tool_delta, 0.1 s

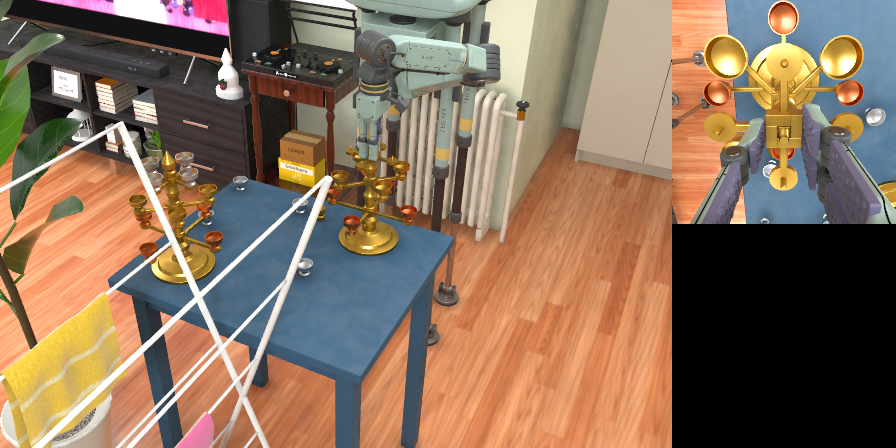R 87 780 1487, 0 100 0, -46 0 -89, 32. Base. Camera 1044, 0 56 83, 100 0 0

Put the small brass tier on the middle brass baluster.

R500500501500500500510 B500500500
